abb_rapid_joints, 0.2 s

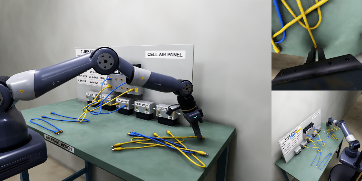R joints 36 78 27 -5 54 13, 654 -452 29, 24 -26 -93, 73 68 0, 11. Torso joints 548. Base. Camera -146 -756 390, 76 62 -20, 63 -77 -1
MoveAbsJ [36.1,78.3,26.9,-4.6,54.3,13.1], vmax, fine, tool0;
g_MoveTo 11.1;
Set_torso [547.8];
Set_base [0.0,0.0,0.0];

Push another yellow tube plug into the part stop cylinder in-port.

MoveAbsJ [35.7,74.8,30.3,-4.5,54.0,12.2], vmax, fine, tool0;
g_MoveTo 0.4;
